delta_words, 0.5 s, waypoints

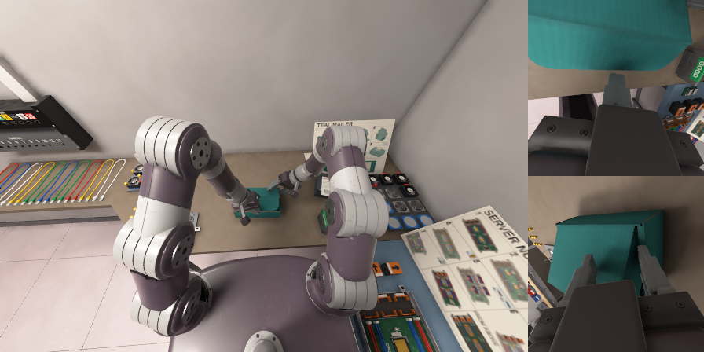R 55 702 462, -61 79 5, 79 61 -1, 59. L -30 657 333, 37 92 9, 93 -37 1, 0. Base. Head -5 52. Camera 1650, 0 79 62, 100 0 0

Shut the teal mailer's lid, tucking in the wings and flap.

R left 1 down 4 tipaway 1 open 1 L right 6 down 8 near 1 tipaway 0 B500500500
